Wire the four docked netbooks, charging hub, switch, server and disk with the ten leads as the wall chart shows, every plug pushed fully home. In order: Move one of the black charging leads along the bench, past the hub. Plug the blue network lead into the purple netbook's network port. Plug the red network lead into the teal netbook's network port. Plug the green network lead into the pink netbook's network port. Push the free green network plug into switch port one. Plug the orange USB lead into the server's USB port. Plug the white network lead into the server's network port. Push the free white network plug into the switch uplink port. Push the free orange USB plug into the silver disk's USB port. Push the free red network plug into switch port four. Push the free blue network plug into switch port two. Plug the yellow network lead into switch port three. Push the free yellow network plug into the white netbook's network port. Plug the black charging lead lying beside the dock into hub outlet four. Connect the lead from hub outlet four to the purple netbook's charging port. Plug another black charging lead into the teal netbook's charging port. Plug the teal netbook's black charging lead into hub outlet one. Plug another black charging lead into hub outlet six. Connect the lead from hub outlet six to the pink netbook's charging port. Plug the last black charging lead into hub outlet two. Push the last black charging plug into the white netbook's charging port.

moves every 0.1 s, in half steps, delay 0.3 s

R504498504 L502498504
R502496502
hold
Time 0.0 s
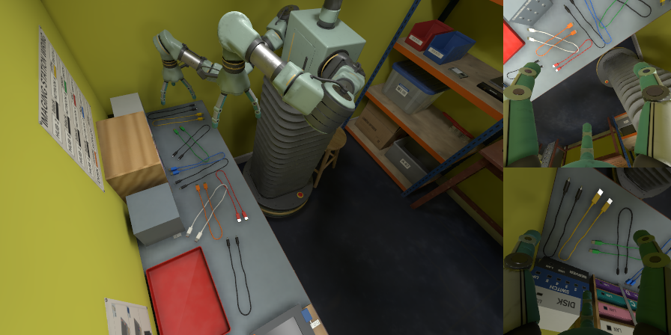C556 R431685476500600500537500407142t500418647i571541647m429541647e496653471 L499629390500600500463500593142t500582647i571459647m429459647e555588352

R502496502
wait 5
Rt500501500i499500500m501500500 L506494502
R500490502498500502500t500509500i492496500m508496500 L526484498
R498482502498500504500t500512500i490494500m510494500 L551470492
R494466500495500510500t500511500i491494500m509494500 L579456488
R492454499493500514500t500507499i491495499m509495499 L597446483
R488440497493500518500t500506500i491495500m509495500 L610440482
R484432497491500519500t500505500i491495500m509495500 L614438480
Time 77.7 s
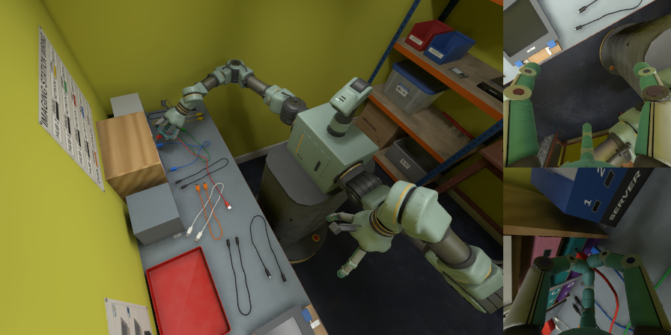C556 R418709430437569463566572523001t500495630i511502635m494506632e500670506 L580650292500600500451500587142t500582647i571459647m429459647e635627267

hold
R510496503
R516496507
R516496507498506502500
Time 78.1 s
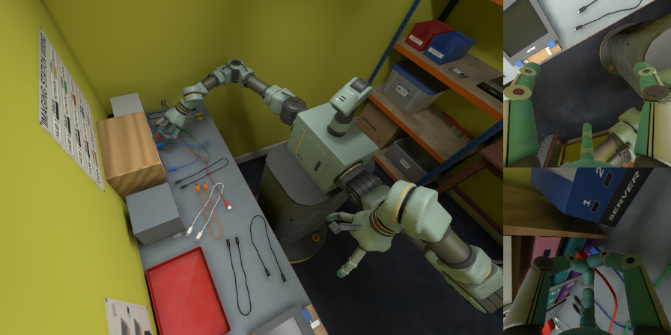C556 R418709430437569464566572523001t500495630i511502635m494506633e500670506 L580650292500600500452500587142t500582647i571459647m429459647e634627267

R512498505494510504500
R508500501492514505500
R506498498492516505500
R506498498491516507500
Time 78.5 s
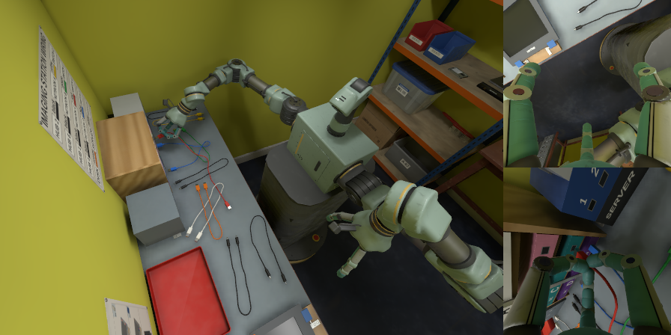C556 R420708431437568464566572521001t500495630i511502635m494506633e501670507 L580650292500600500452500587142t500582647i571459647m429459647e634627267

R504498498491516507500
R504498498489516507500
R504498498490516505500
hold
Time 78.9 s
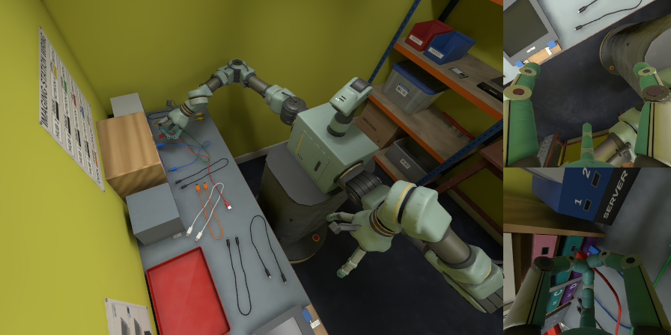C556 R420709431432565466565575513001t500495630i511502635m494506633e502670508 L580650292500600500452500587142t500582647i571459647m429459647e634627267

hold
hold
hold
hold
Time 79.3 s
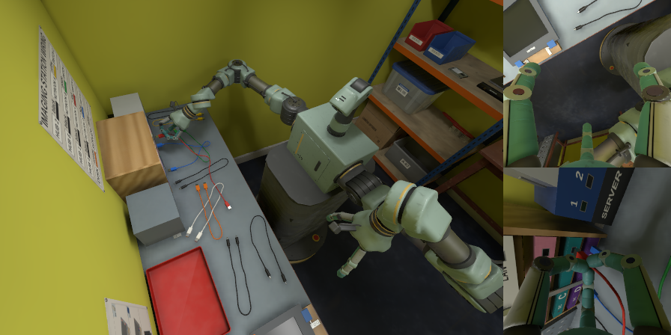C556 R420709431427561469563577503001t500495630i511502635m494506633e502671508 L580650292500600500452500587142t500582647i571459647m429459647e634627267

R502498500498502502500
R500498498496504502500
R498498496494504502500
R496498494494504502500
R496498494
R496500494
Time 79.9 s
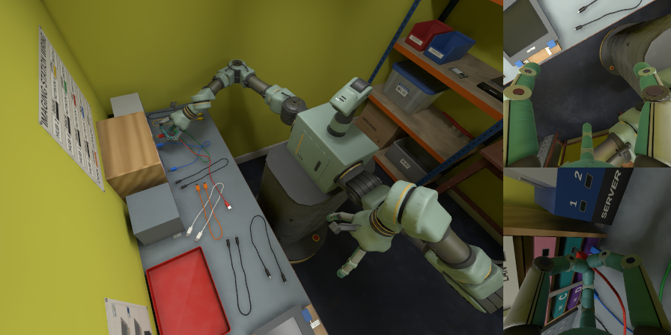C556 R420709431426560469563578501001t500495630i511502635m494506633e502671508 L580650292500600500452500587142t500582647i571459647m429459647e634627267

R496500496498502500500
R498500496
R498498496
R498498494500500500500
